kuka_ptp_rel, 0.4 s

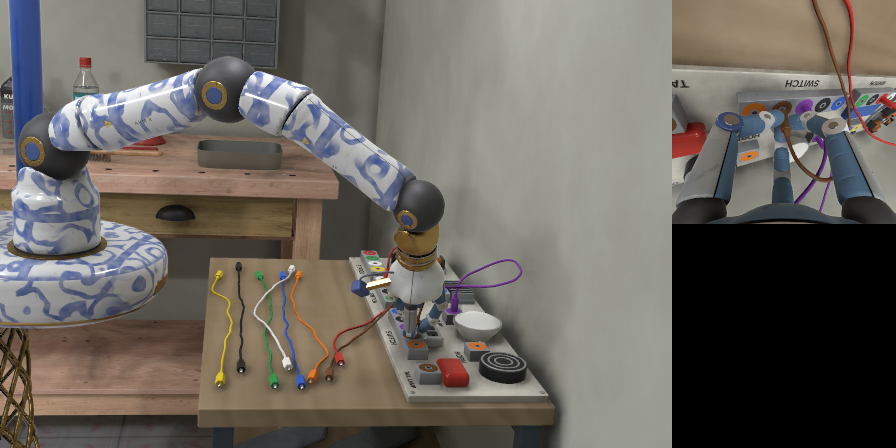R joints 14 63 5 59 23 64 -107, 666 -18 51, 4 43 -90, 9 90 43, 6, tips 0 -8 141, 3 11 142, -12 3 145. Torso joints 530. Base. Camera 666 -1264 562, -10 96 -27, 99 13 6

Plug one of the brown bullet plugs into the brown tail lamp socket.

PTP_REL {A1 0.05, A2 -0.04, A3 0.15, A4 1.11, A5 0.06, A6 -1.00, A7 -0.37}
GRIP(26.3)
